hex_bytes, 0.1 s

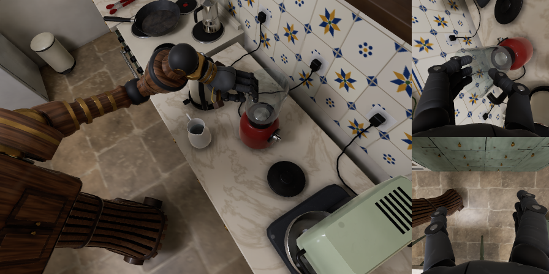R -389 532 -408, 36 90 25, 58 0 -82, 126, tips 0 -75 145, 23 74 147, 0 74 147, -23 74 147. L 49 603 402, 70 71 -4, -71 70 8, 30, tips 0 25 145, 23 -24 147, 0 -23 146, -23 -23 147. Camera 968, -12 91 41, 99 13 0

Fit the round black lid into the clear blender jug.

80080080080080080000080080080080080080080080080080080080080C7FE807800800800C31800800800800800800800800800800800800
